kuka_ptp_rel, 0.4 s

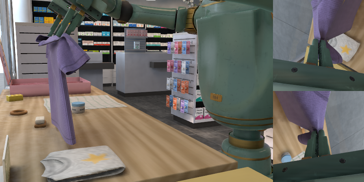R joints 105 33 -83 80 100 -96 -13, 669 -198 306, 52 0 -85, 85 -1 52, 4. L joints 103 8 -78 65 95 -103 -2, 669 35 303, 52 0 -85, -85 -1 -52, 4. Torso joints 307. Base. Camera 781 738 267, -40 -90 -15, -91 40 1

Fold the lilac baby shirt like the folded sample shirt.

R: PTP_REL {A1 -1.40, A2 0.84, A3 -0.35, A4 1.96, A5 -1.60, A6 1.15, A7 0.89}
R: GRIP(0.1)
L: PTP_REL {A1 -1.33, A2 0.91, A3 -0.62, A4 2.29, A5 -1.15, A6 0.70, A7 1.24}
L: GRIP(5.8)
